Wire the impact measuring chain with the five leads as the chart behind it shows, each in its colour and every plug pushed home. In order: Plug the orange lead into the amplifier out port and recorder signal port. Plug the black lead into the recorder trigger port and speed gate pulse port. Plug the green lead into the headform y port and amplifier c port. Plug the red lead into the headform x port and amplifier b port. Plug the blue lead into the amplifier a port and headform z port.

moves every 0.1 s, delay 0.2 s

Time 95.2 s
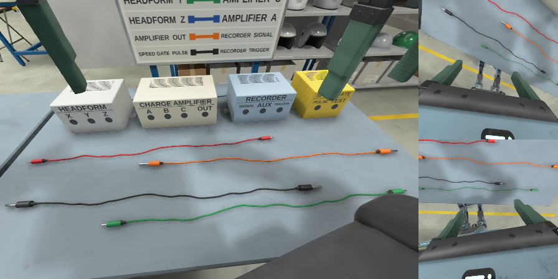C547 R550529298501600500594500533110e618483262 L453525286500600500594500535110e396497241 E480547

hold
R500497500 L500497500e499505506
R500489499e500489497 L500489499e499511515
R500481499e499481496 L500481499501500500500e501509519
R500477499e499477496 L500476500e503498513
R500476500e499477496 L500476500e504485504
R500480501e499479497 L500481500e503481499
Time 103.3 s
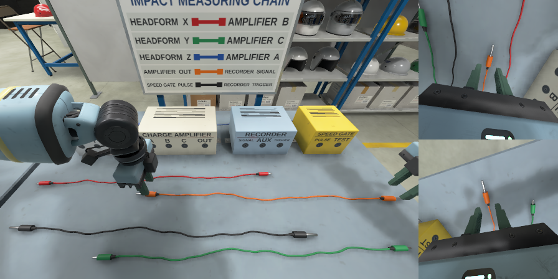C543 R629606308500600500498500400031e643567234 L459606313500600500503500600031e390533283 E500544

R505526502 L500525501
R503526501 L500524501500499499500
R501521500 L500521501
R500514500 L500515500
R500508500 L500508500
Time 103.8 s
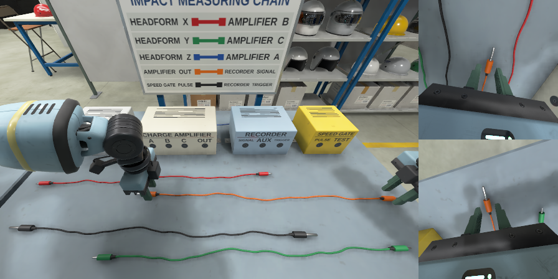C543 R631617308500600500498500400031e642570232 L459616313500600500501500600031e391539284 E500544

R500503500
hold
R500501500500500500470 L500502500500500500469
hold
hold
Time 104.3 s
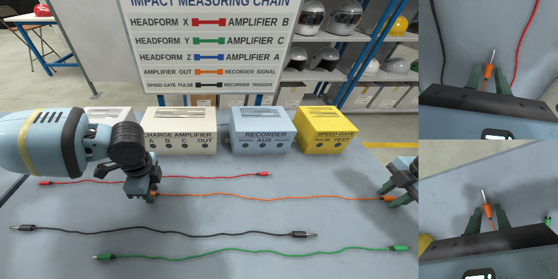C543 R631619309501600500498500400031e642571233 L459619314500600500501500600031e391540284 E500544

hold
R500499502 L500501500
R498489500500498500500 L502491499500502500500e501492500
R496477498500496500500 L504479498500504500500e500486499
R491467497500494500500 L507468498500506500500e503482500
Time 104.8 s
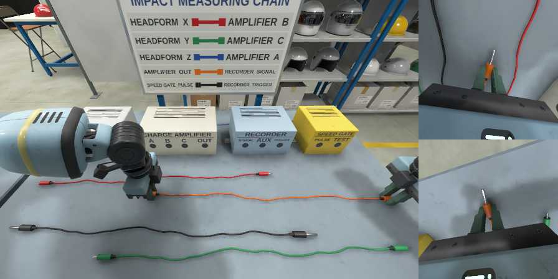C543 R631619309501600500498500400014e642570232 L459618313500600500501500600014e391539284 E500544

R485465498500491500500 L510465499500508500500
R478472503500487500500e498496512 L511473502500513500500
R471483507500484500500e496498517 L509484504499517500500
R466489510500482500500e494498521 L509490505500518500500
R463491511500481500500e493497523 L510490506500518500500
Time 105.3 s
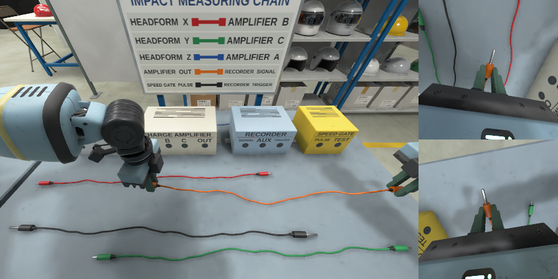C543 R623603309501600501516500401014e642567237 L463604313500600500519500598014e394532285 E500544

R463492511500481500500e492497524 L511491506500518500500
R463492512500481501500e491496525 L511492507500518500500
R463492512500481501500e490495526 L511493507500518500500
R463492511500481500500e489493526 L511493507500518500500
R463494510500481500500e488490526 L511494507500518500500
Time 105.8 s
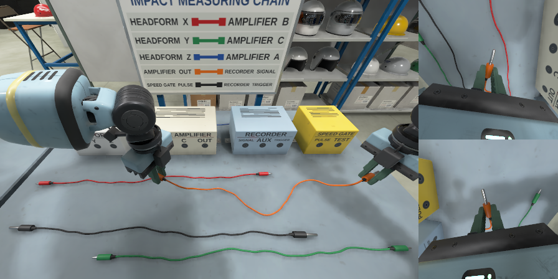C543 R605599314500600501546500411014e638565248 L468599316500600500548500588014e398531287 E500544

R463495510500482500500e488490524 L511495507501518500500
R464497510500482501500e487489524 L511497507500518500500
R465497510500481501500e485494523 L511497507500519500500
R466498509500481500500e484497522 L511498508500519500500
R466500508501481500500e483494522 L511499508501518500500
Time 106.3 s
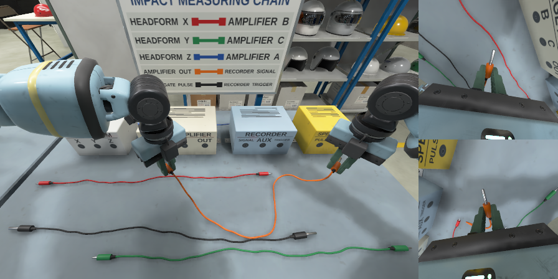C543 R583596320500600500576500435014e630560264 L475596320500600499577500564014e406530291 E500544

R466502508501482500500e482496521 L511501507500518500500
R466503508500482500500e481499520 L511502507500518499500
R467504507500481500500 L510504508500518499500
R468503507500481500500 L509504509500518500500
R469504508500482500500 L508504508500518500500
